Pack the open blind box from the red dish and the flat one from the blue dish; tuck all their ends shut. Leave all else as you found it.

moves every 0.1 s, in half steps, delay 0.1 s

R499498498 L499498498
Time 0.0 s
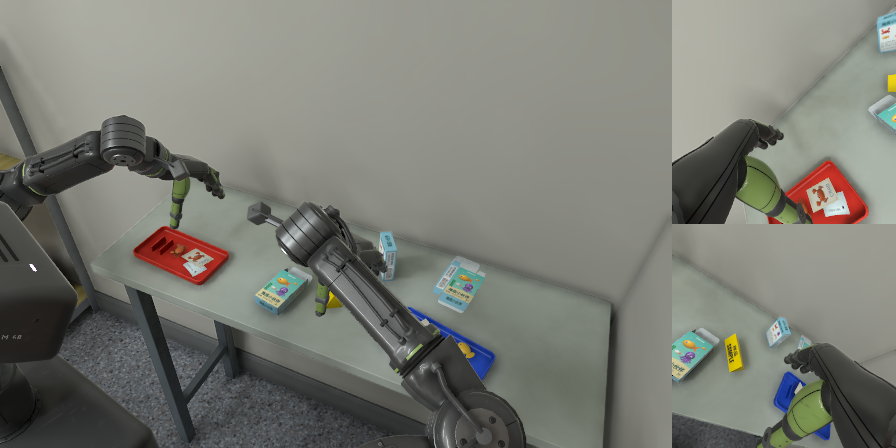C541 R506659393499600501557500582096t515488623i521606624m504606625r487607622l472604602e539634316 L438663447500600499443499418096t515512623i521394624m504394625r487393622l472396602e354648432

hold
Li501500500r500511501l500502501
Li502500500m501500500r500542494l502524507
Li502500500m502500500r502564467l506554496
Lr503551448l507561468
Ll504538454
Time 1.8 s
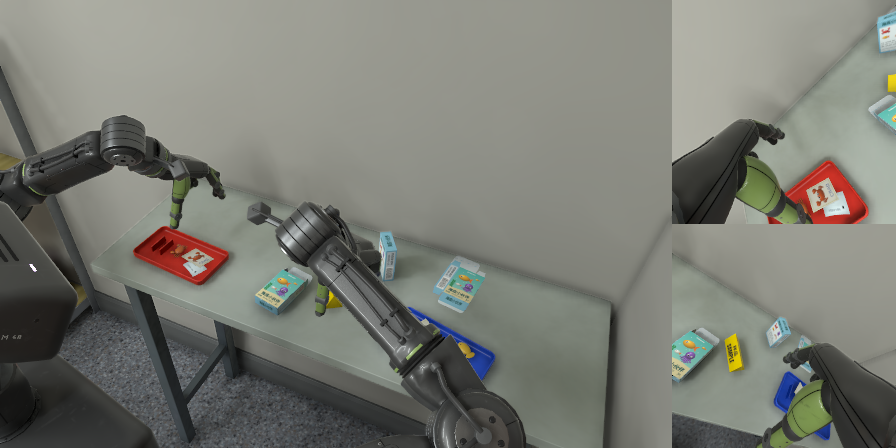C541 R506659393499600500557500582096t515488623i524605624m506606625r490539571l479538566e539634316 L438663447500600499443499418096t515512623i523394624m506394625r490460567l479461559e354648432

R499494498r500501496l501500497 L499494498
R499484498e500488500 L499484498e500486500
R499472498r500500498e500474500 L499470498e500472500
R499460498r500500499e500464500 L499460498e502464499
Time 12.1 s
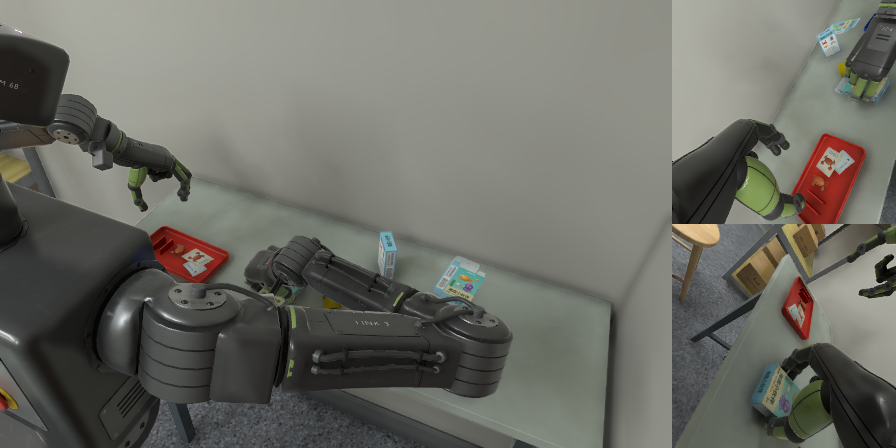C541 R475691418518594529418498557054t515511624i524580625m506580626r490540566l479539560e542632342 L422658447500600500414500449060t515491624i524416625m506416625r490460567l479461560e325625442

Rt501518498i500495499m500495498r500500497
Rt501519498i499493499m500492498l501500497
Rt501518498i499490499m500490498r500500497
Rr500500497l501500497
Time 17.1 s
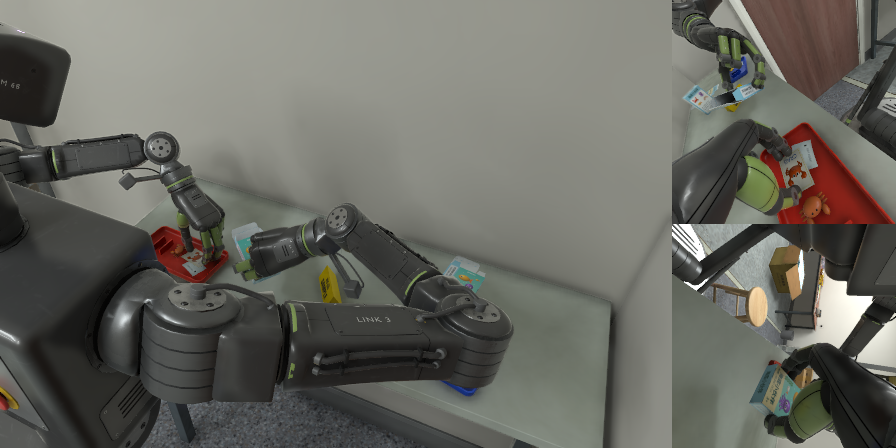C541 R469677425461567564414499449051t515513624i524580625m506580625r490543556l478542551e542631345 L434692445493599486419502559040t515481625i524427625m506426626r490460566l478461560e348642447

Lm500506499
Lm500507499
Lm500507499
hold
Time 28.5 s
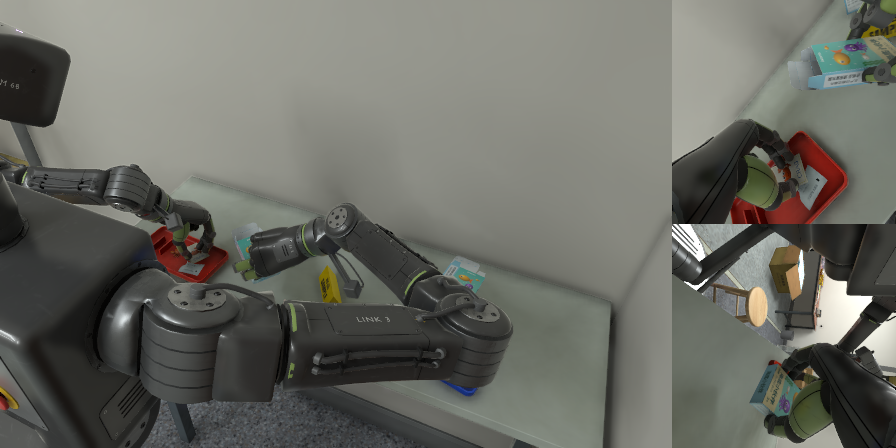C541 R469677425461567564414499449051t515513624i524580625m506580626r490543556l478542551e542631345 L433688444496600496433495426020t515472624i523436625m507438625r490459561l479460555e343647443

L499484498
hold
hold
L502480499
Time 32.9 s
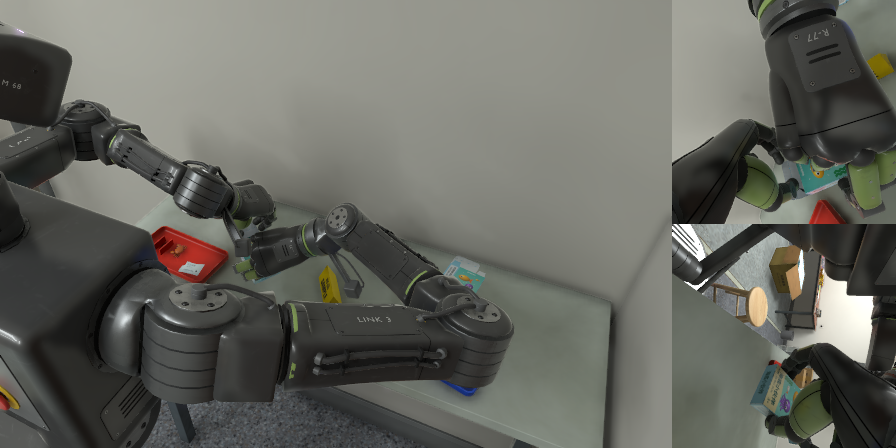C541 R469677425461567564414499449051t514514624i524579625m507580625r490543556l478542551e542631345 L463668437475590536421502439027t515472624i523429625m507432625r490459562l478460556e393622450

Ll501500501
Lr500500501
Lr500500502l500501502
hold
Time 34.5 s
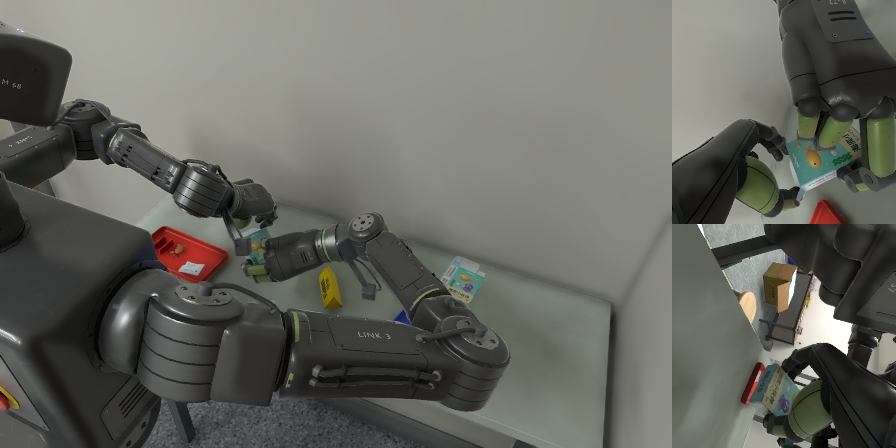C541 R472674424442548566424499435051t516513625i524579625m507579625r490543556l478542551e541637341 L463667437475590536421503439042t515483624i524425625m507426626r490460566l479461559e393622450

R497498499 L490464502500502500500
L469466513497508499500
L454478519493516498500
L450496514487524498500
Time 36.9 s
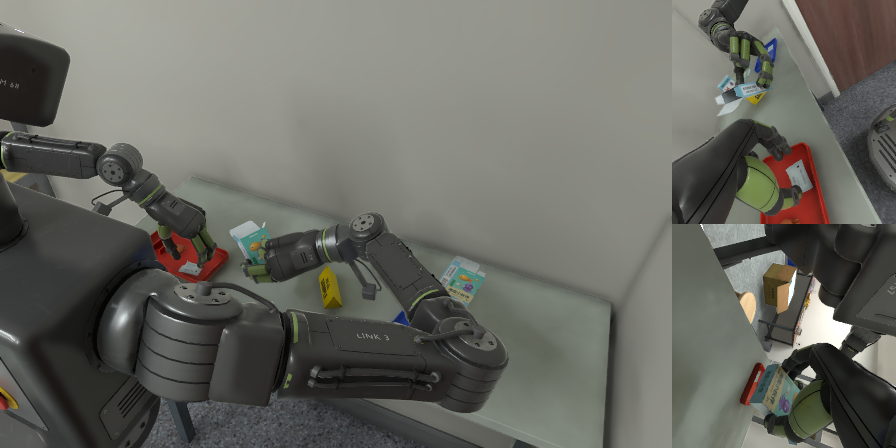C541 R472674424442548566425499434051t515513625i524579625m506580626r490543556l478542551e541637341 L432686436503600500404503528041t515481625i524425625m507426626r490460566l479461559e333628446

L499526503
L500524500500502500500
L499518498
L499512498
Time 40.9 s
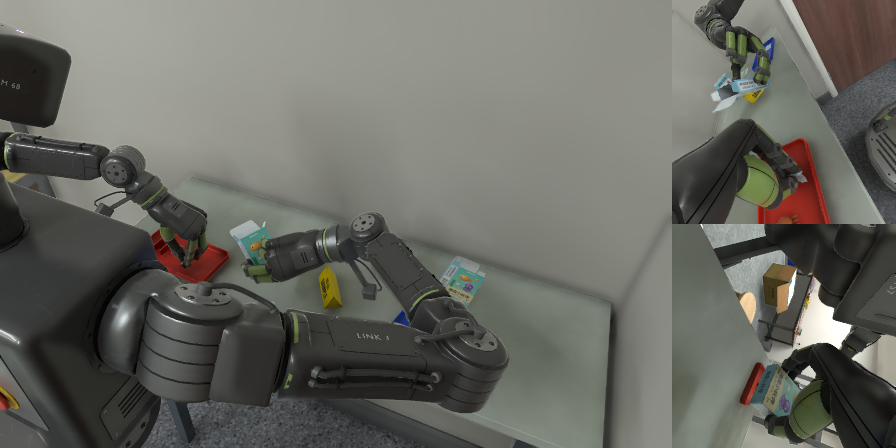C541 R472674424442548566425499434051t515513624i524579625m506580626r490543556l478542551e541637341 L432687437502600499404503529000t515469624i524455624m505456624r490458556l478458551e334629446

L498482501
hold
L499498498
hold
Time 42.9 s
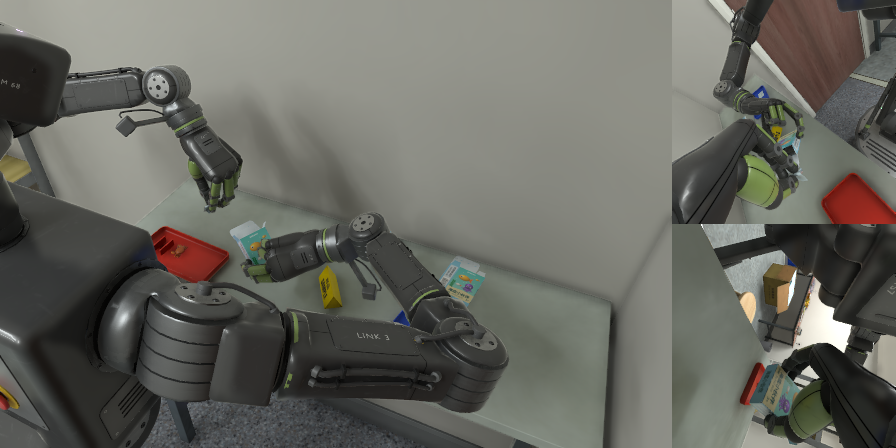C541 R472674424442548566425499434051t515513624i524579625m506580626r490543556l478542551e541637341 L452651436498600501425498566000t516469624i524455624m506456624r489457556l478458551e359614455

L566490493501526502500e589488498
L538510495503514501500
L512516498
L500510500
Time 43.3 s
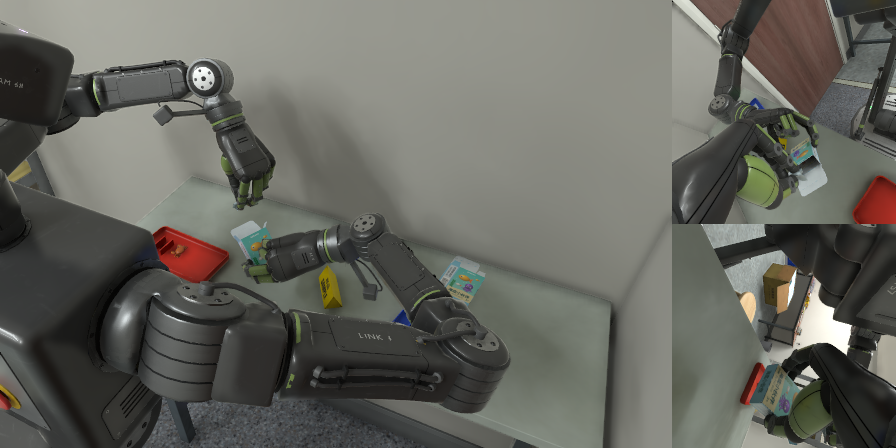C541 R472674424442548566425499434051t515513624i524579625m506580626r490543556l478542551e541637341 L464651434496600503437496577000t516469624i524455624m506456624r489457556l478458551e377612455

hold
hold
L497498499
hold
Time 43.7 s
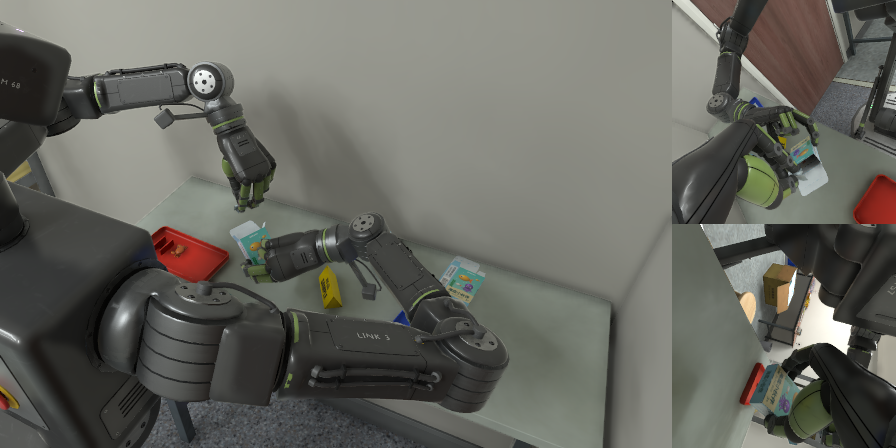C541 R472674424442548566425499434051t515513624i524579625m506580626r490543556l478542551e541637341 L464652435497600503436496577000t516469624i524455624m506456624r489457556l478458551e378613455

hold
L496498499
L494498500
hold
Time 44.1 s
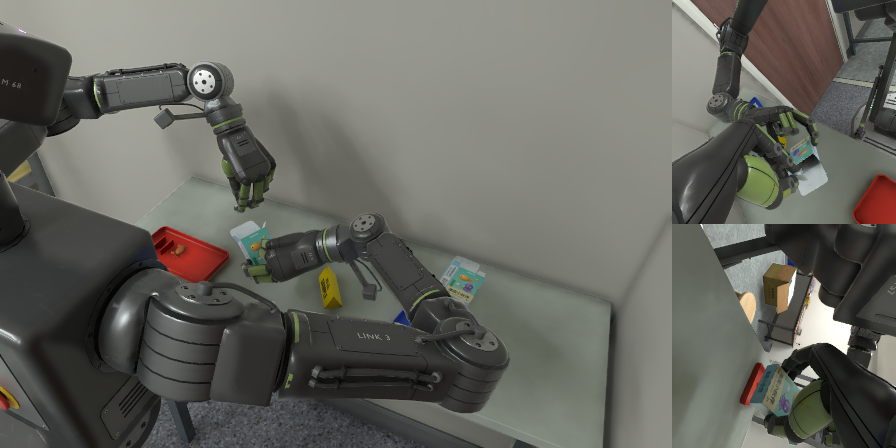C541 R472674424442548566425499434051t515513624i524579625m506580626r490543556l478542551e541637341 L463652435497600503436496577000t516469624i524454624m506456624r489457556l478458551e378613455

hold
hold
hold
hold
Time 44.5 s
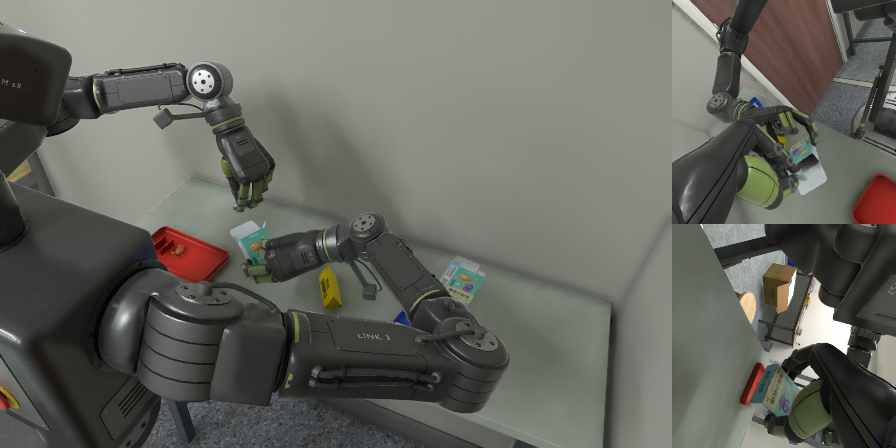C541 R472674424442548566425499434051t515513624i524579625m506580626r490543556l478542551e541637341 L463652435497600503436496577000t516469624i524454624m506456624r489457556l478458551e377613455

L497508497490500491500
L497520497481500483500
L493526498479500482500
L493524498479500482500
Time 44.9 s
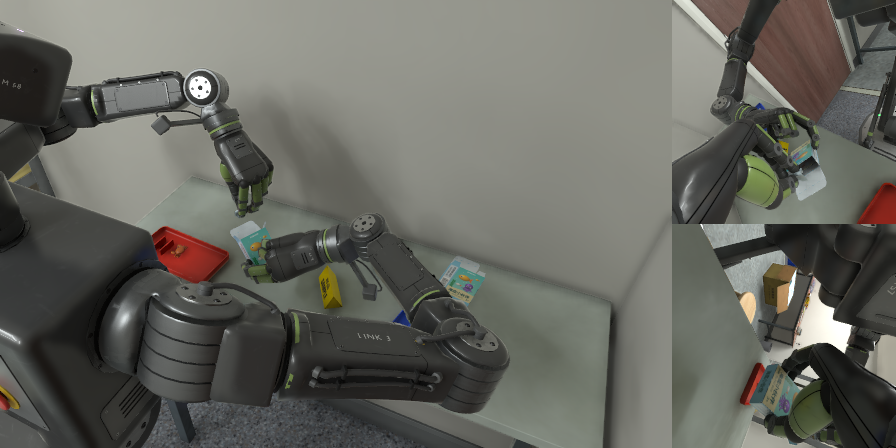C541 R472674424442548566425499434051t515513624i524579625m506580626r490543556l478542551e541637341 L463655434504600494436508577000t516469624i524454624m506456624r489457556l478458551e375617455

L497526497478500480500
L497526497478500480500
L497526497479500482500
L496524499482500485500
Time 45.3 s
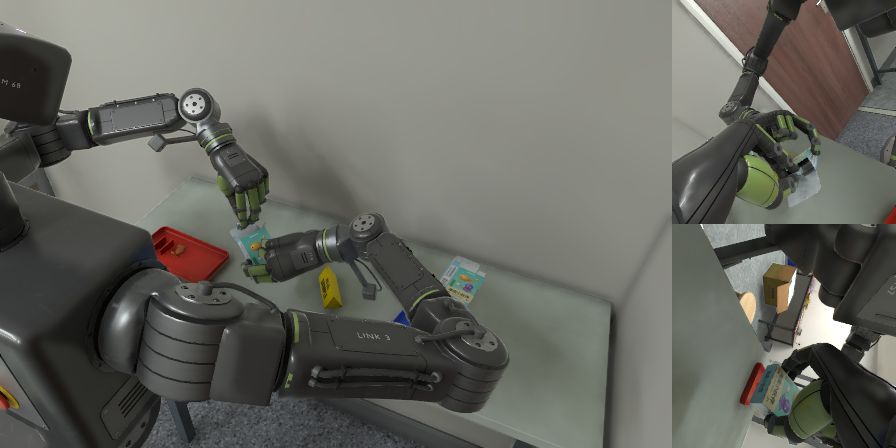C541 R472674424442548566425499434051t515513624i524579625m506580626r490543556l478542551e541637341 L463660433518596477439529574000t516468624i524454624m506455624r489457556l478458551e369629453

Rt500518497 Lt500494499i499498500m501497500r500501502l500500501
L497500499500500500500t499501500i501486502m501485501r500502506l501502503
L501494496503500503500t499506501i501480502m500481501r500501506l501502505
L502496493503500501500t500508501i501481500m500481501r500501508
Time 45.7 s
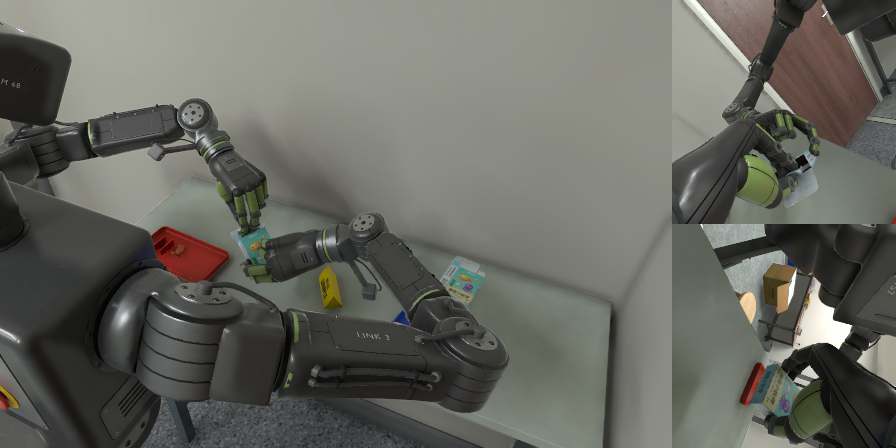C541 R472674424442548566425499434051t515513624i524579625m506580626r490543556l478542551e541637341 L463663433522593472440536572005t515467623i524448626m507447625r490459559l478459553e367634452

L500496494i501486500
L500498494i500489499m500493500r500501503l500500502
L502498493t500501500i499491500m500494501r500500501
L504496492l500500502
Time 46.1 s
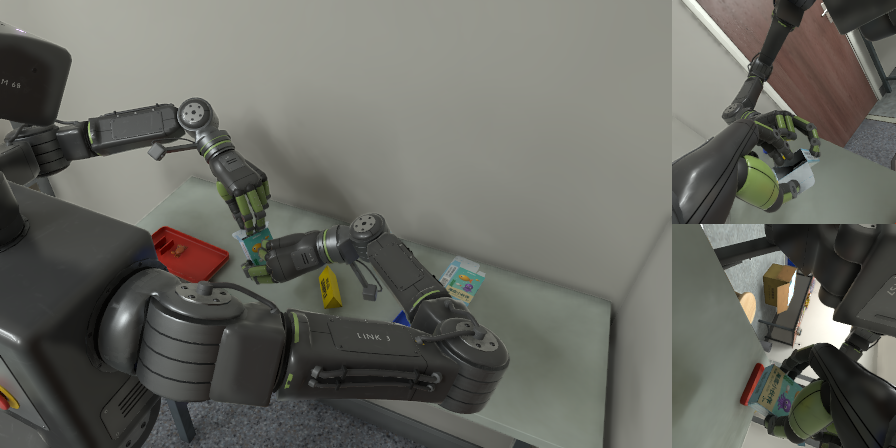C541 R472674423442548566425499434051t515513624i524579626m506579625r490543556l478542551e541637340 L464662432522594473440535572026t515475624i524434624m506433624r490460565l478460557e368634452

Li499494501m500496501
Lm500499500
L496492501t500496500m500501500l501501501
L491480505t500492498i501501500m500504499r500500498l501500499
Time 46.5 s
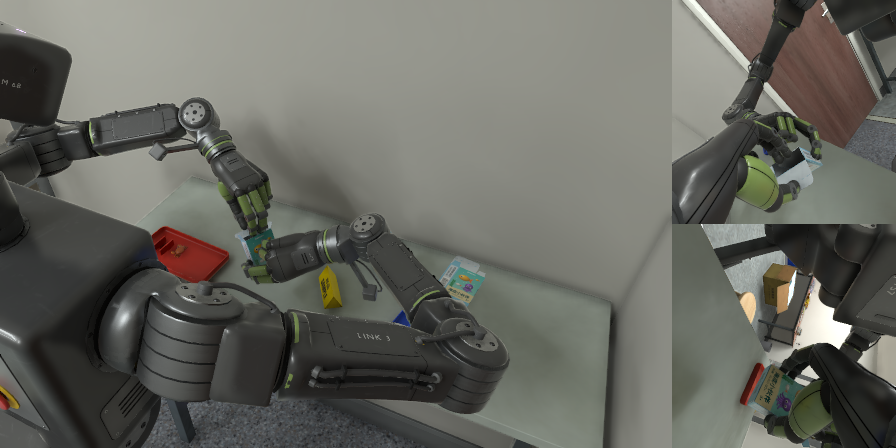C541 R472674423442548566425499434051t515513624i524579626m506579625r490543556l478542551e541637340 L464662432522594472440535572030t515475624i523430624m506430625r490459566l478460558e368634452

L485468512t501488497i501503500m500506498r500500497l501500497e494478506
L485464516i500505500
L489476510t500507502i500502501m500498501r500500502l500500502
Lr500500502l500500502
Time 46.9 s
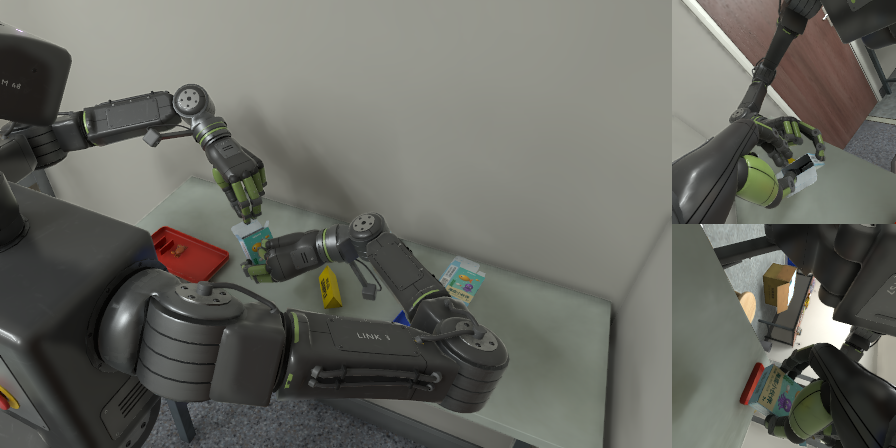C541 R472674424442548566425499434051t515513624i524579626m506579625r490543556l478542551e541637341 L462656435522594473440535572015t516464622i523432625m506436623r490460563l479460556e367630453

Lr500500502
L497498499r500500501l500500501
L496496499t500506500i500495500m500495500
L484486510m500495500
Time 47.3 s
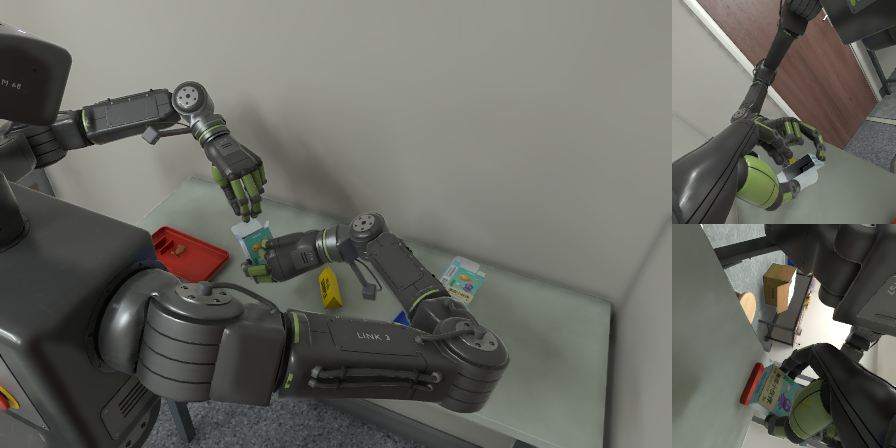C541 R472674424442548566425499434051t515513624i524579626m506579625r490543556l478542551e541637341 L462655435522594472440535572028t515474625i523432626m506432625r490460566l478461559e367630453

L469480520500502500500
L450490527505514502500m500498500
Rt502519498 L437506527512528504500
L434520524514534503500
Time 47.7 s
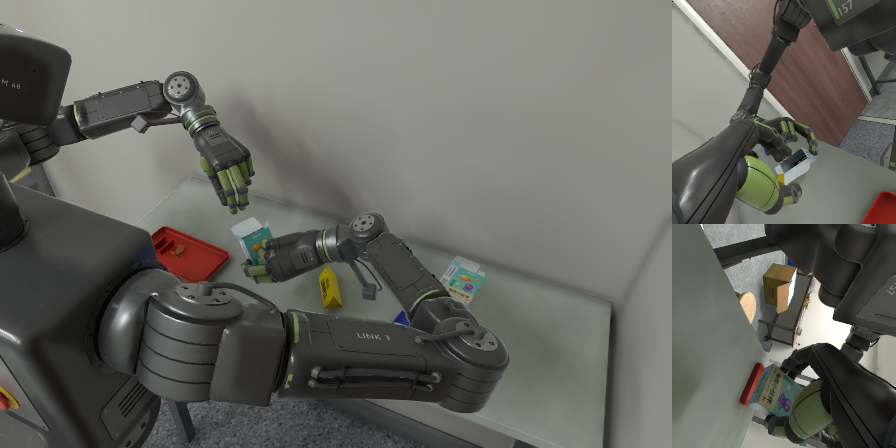C541 R472674424442548566425499434051t515513624i524579626m506579625r490543556l478542551e541637341 L454653440519595474445533577037t515479625i523427626m506427625r490460566l478461559e364629454

L437530521514536503500e492494501
L440538517515536505500e494494500
L442542517515534505500e496500499
L443546512515536505500e495508498
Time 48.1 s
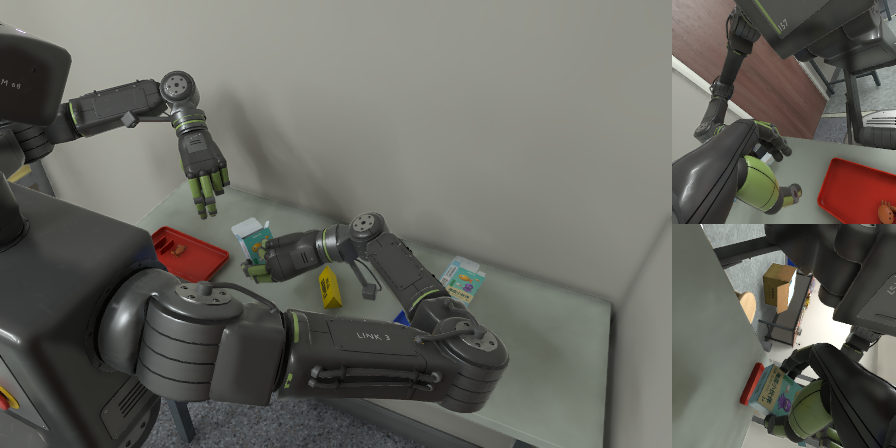C541 R472674424442548566425499434051t515513625i524579626m506579625r490543556l478542551e541637341 L440661445511597480467522592037t515479625i523427626m506427625r490460566l478461559e361628454

L446550511515536505500e497506499
L450552509515534505500
L453554511515534505500
L456558507515536505500
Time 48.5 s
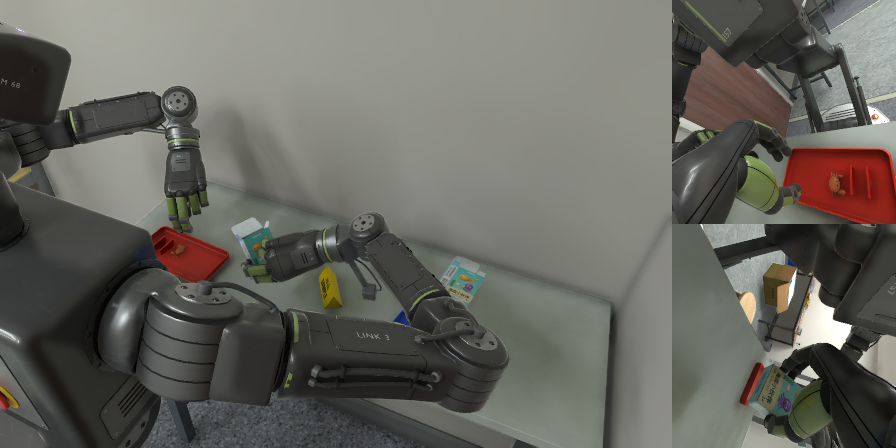C541 R472674424442548566425499434051t515513625i524579626m506579625r490543556l478542551e541637341 L429673448504599490493511599037t515479625i523427626m506427625r490460566l478461559e359629453

L462558505512534504500
L475548503508522504500
L488536502505508502500
L496518499
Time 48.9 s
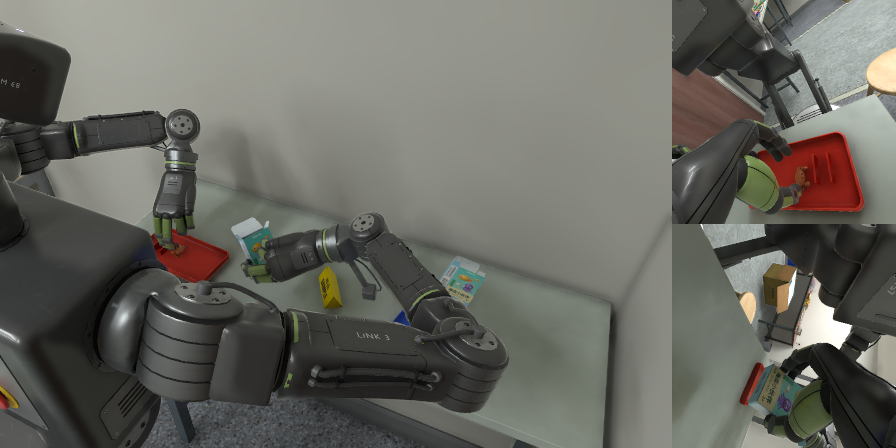C541 R472674424442548566425499434051t515513625i524579626m506579625r490543556l478542551e541637341 L422685450500600497513503599037t515479625i523427626m506427625r490460566l478461559e359633452

L497504499
L497498499500500500500
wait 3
L501498497
hold
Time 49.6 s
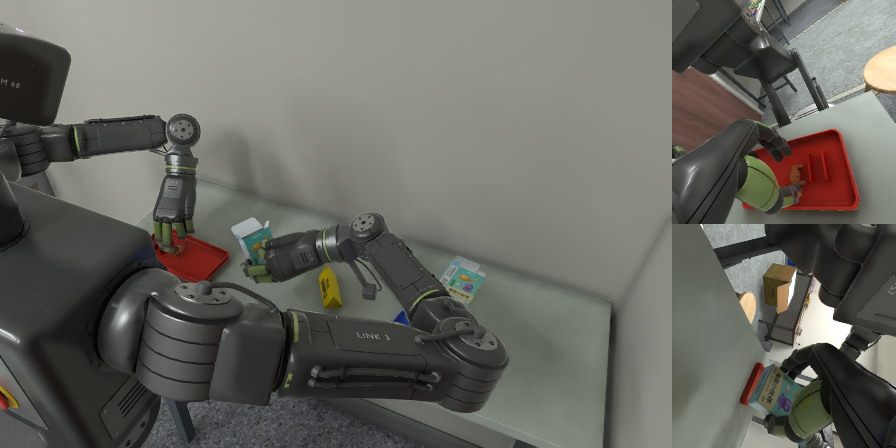C541 R472674424442548566425499434051t515513625i524579626m506579625r490543556l478542551e541637341 L422686450499600497513503599037t515479625i523427626m506427625r490460566l478461559e359633452

hold
hold
L499506498500502500500
L497514497
L497520497
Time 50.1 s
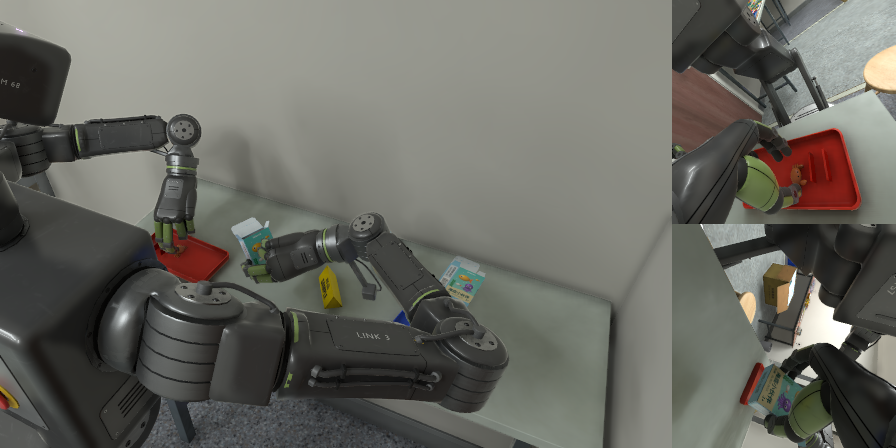C541 R472674424442548566425499434051t515513625i524579626m506579625r490543556l478542551e541637341 L422687450499600497513503599037t515479625i523427626m506427625r490460566l478461559e360634452

L497520499t500494500i500506500m500505500
L499514498
L499506498t500494500
Lt500498500m500501500
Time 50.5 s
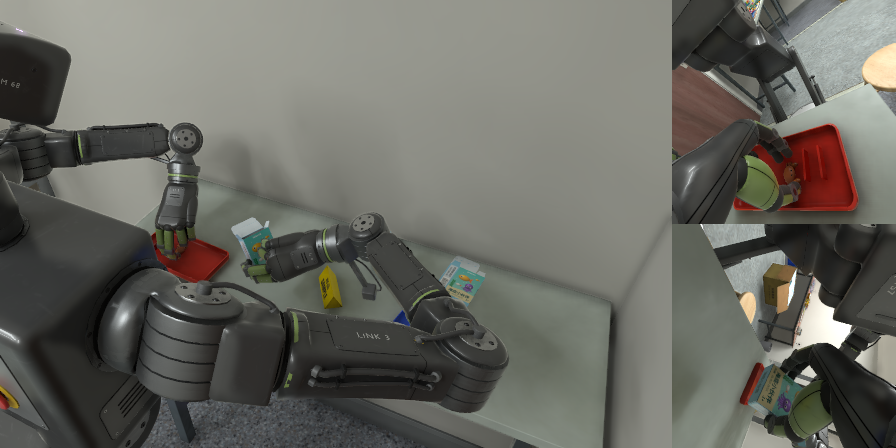C541 R472674424442548566425499434051t515513625i524579626m506579625r490543556l478542551e541637341 L422691449499600497514503599030t515475625i523431626m506430625r490460566l478461559e360636451

Lt500495499i500503500m500502500r500500498l501500499
Lt500498499i500502500m500501500r500500499l501500500
Lt499500500i501500500m500502500r500501500
Li500499500r500500501l500500501
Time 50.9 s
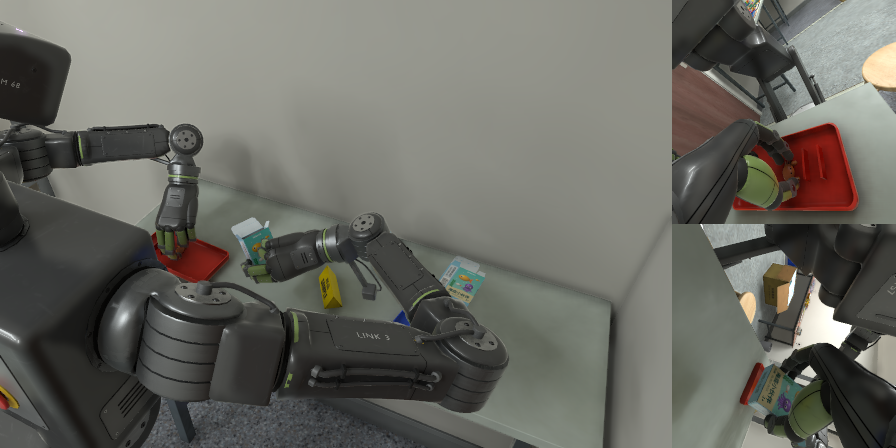C541 R472674424442548566425499434051t515513625i524579626m506579625r490543556l478542551e541637341 L422692449499600497514503599022t516471624i523435626m506432625r490460565l479461559e360636451

hold
L506498494t500501500e505494502
L517498488
L524496483
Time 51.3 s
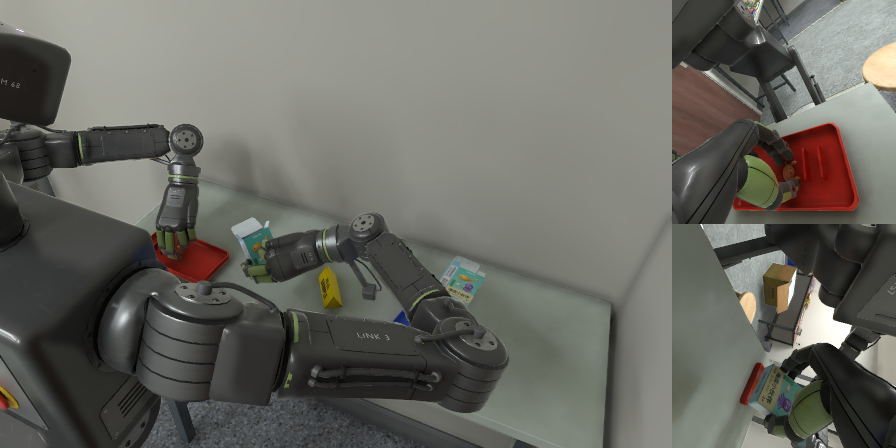C541 R472674424442548566425499434051t515513625i524579626m506579625r490543556l478542551e541637341 L423692449499600497514503599024t515473624i523434626m506433625r490460566l479461559e360635451

L525496482t500502500i500498500m500498500
L524498483t500508500i500491500m500492500
L524498483
L516496486
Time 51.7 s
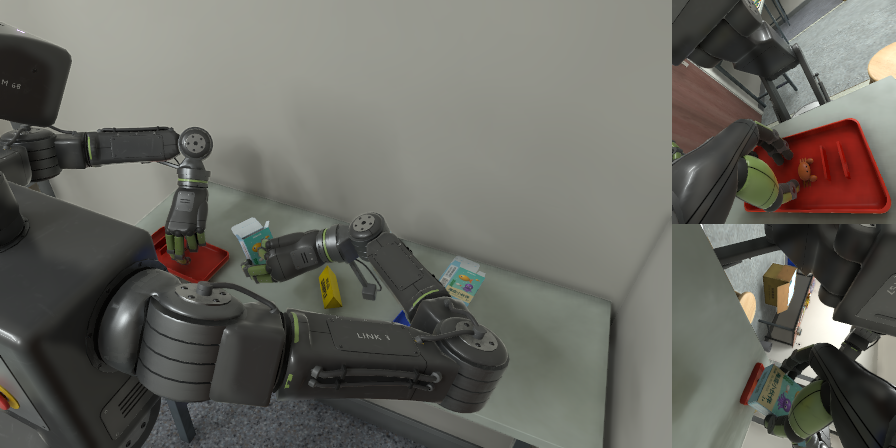C541 R472674424442548566425499434051t515513625i524579626m506579625r490543556l478542551e541637341 L428691445499600497514503599029t515475624i523431626m506431625r490460566l479461559e365636452

hold
L499496498
L498492501
L497478499
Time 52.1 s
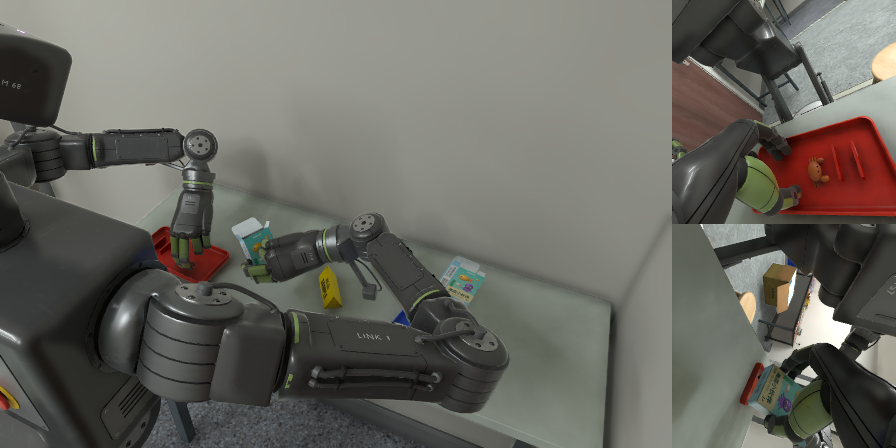C541 R472674424442548566425499434051t515513625i524579626m506579625r490543556l478542551e541637341 L430691444499600497514503599040t515481624i523425626m506426625r490460566l479461559e366636452

L497464499
L497468499
hold
L497496499
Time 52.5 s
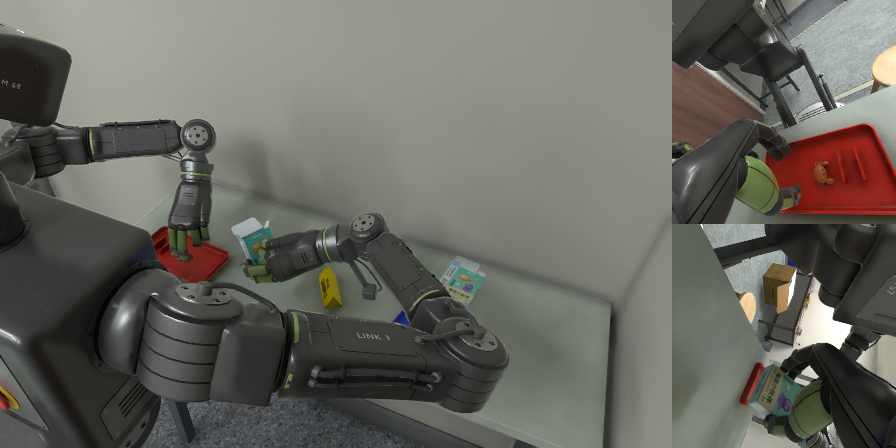C541 R472674424442548566425499434051t515513625i524579626m506579625r490543556l478542551e541637341 L430685444499600497514503599041t515481624i523425626m506426625r490460566l479461559e366634452

hold
Lt500497500i500503500m500502500
L490498502499502498500t500494500i500506500m500505500
L478500504497502499500
L460502506492504501500t500495500i500506500m500505500
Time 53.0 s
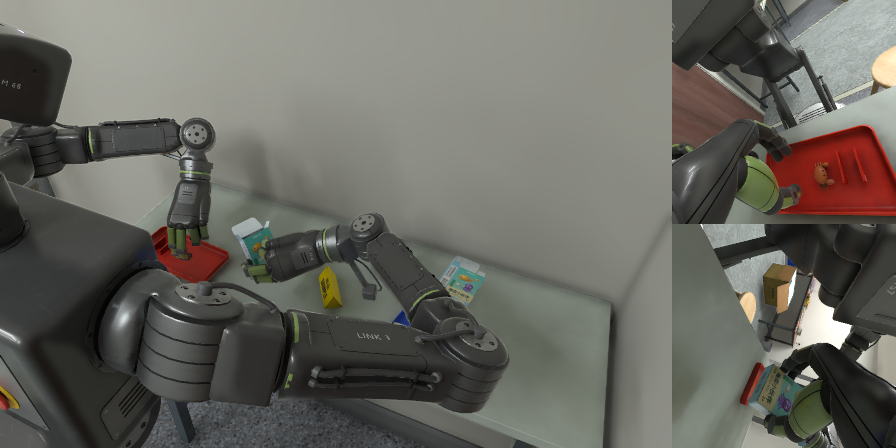C541 R472674424442548566425499434051t515513625i524579626m506579625r490543556l478542551e541637341 L430685444500600497514503599036t515478624i523428626m506428625r490460566l479461559e365634452

L442502510486508503500t500499500i500502500m500501500e470498498
L446502511488508502500t501488497i499507498m500506498r500500498l500500499e474496499
L464500507494504502500t500498500i500502500m500501500r501500500l501500500
L481500500496502501500t501489497i500507498m500506498r500500498l500500499
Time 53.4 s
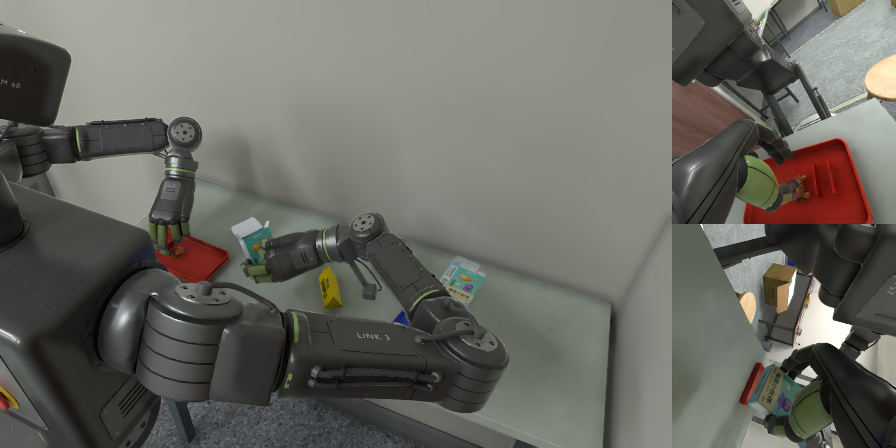C541 R472674424442548566425499434051t515513625i524579626m506579625r490543556l478542551e541637341 L420686446498599490519511598025t515473624i523433625m506432625r490460566l479461559e359634452

Lt500502501i501499501m500499501r500500501l500500501
L497498499t500504501i500498500
Li500496501
hold
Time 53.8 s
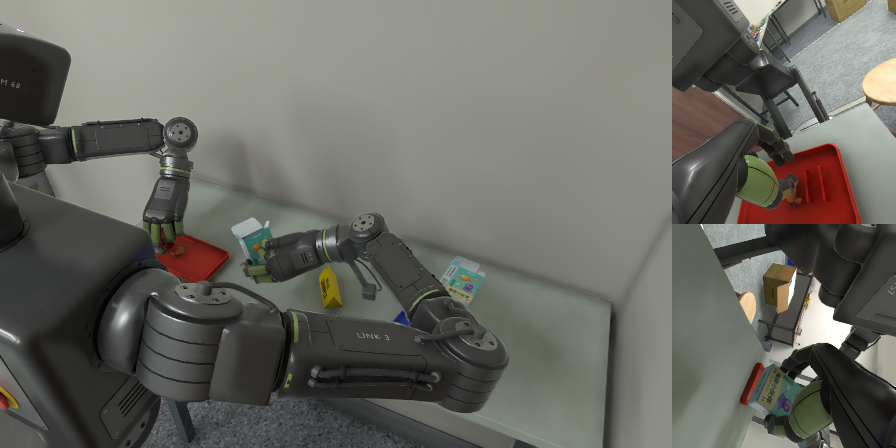C541 R472674424442548566425499434051t515513625i524579626m506579625r490543556l478542551e541637341 L417686446498599488519512597019t515469624i524436625m506434625r490460566l478461559e358634452

L500506500
L503518501502500499500
L503522501
L500520500
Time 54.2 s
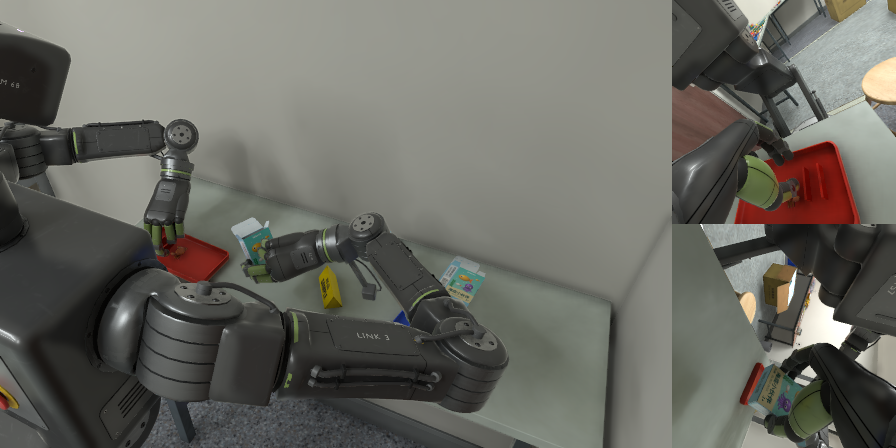C541 R472674424442548566425499434051t515513625i524579626m506579625r490543556l478542551e541637341 L418688447498599488519512597024t515472624i523434625m506433625r490460566l478461560e358635451

L499514498
L501506497
L507500495500498500500
L514498491500494500500
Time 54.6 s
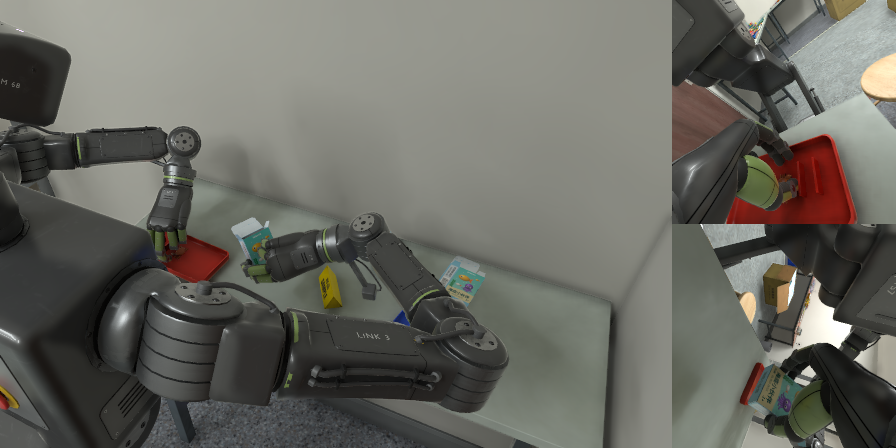C541 R472674424442548566425499434051t515513625i524579626m506579625r490543556l478542551e541637341 L418691447498599488519512597024t515472624i523434625m506433625r490460566l478461560e359636451

L519498487500490500500
L522498486500488500500
L525498487500486500500
L523498487500486500500
